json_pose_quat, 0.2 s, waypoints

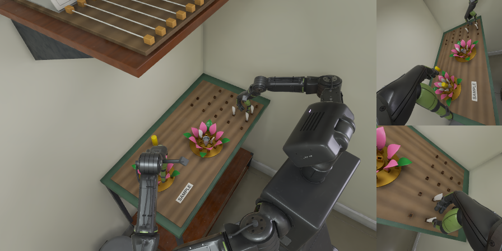R 484 -412 105, -25 -2 -97, 97 -6 -24, 20, tips 15 29 124, 24 64 125, 7 65 125, -10 41 66, -22 40 59. L 461 201 311, 0 0 -100, -70 72 0, 96, tips 15 12 123, 21 -106 124, 4 -106 125, -13 -107 122, -28 -104 102. Base. Camera 15 488 1192, 45 -44 -78, -73 -68 -4
{"right": {"position": [0.484, -0.412, 0.105], "rotation": [0.079, -0.723, -0.679, 0.096], "gripper": 0.020, "thumb": [0.015, 0.029, 0.124], "index": [0.024, 0.064, 0.125], "middle": [0.007, 0.065, 0.125], "ring": [-0.010, 0.041, 0.066], "little": [-0.022, 0.040, 0.059]}, "left": {"position": [0.461, 0.201, 0.311], "rotation": [0.001, 0.377, -0.926, -0.001], "gripper": 0.096, "thumb": [0.015, 0.012, 0.123], "index": [0.021, -0.106, 0.124], "middle": [0.004, -0.106, 0.125], "ring": [-0.013, -0.107, 0.122], "little": [-0.028, -0.104, 0.102]}, "base": [0.000, 0.000, 0.000]}

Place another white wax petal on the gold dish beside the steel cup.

{"right": {"position": [0.484, -0.420, 0.099], "rotation": [0.074, -0.671, -0.733, 0.089], "thumb": [0.015, 0.030, 0.124], "index": [0.024, 0.064, 0.126], "middle": [0.007, 0.064, 0.126]}, "left": {"rotation": [0.001, 0.382, -0.924, -0.001]}}
